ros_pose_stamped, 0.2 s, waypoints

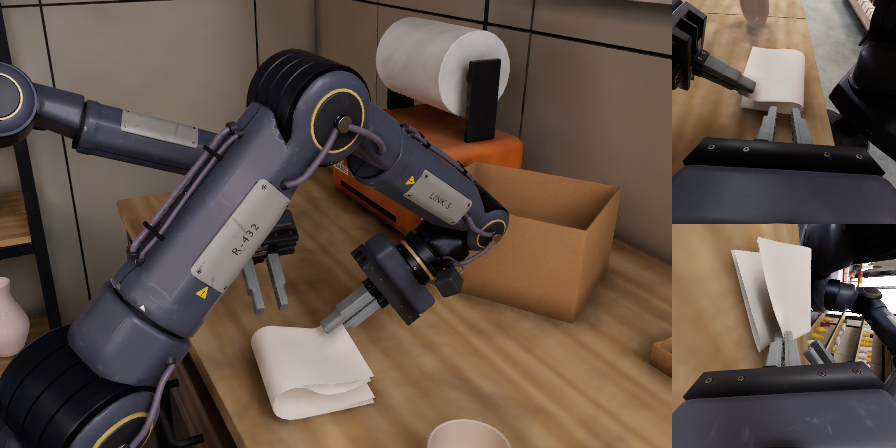R 364 -338 924, -48 67 -57, -33 47 82, 2. L 367 -249 941, -62 -50 -60, -63 77 0, 20. Camera -334 -585 1383, 87 30 -40, 33 -94 0
right_pose: {position: {x: 0.3640, y: -0.3376, z: 0.9237}, orientation: {x: 0.270, y: -0.845, z: -0.440, w: 0.140}}
right_gripper: {position: 0.0018}
left_pose: {position: {x: 0.3674, y: -0.2492, z: 0.9413}, orientation: {x: 0.300, y: -0.844, z: 0.150, w: 0.419}}
left_gripper: {position: 0.0200}

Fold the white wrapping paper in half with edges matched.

right_pose: {position: {x: 0.3644, y: -0.3376, z: 0.9199}, orientation: {x: 0.270, y: -0.845, z: -0.440, w: 0.140}}
right_gripper: {position: 0.0000}
left_pose: {position: {x: 0.3343, y: -0.2552, z: 0.9616}, orientation: {x: 0.289, y: -0.872, z: 0.124, w: 0.375}}
